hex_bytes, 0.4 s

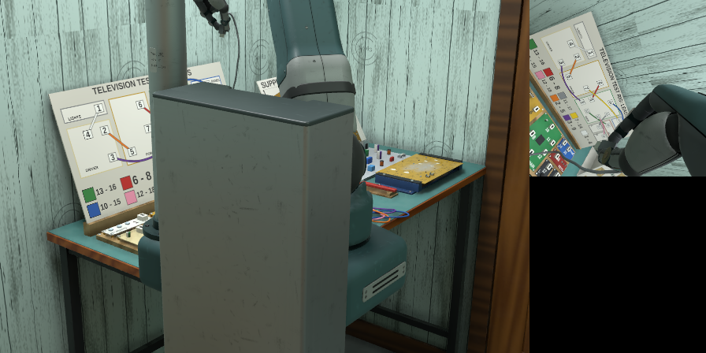R -93 190 1628, 32 86 38, -76 0 65, 2, tips 16 35 124, 16 59 125, 7 45 63. Base. Camera 698, 0 31 95, 100 0 0

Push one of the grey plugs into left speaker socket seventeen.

800800800800800800FFF800800800800800800800800800C35802809
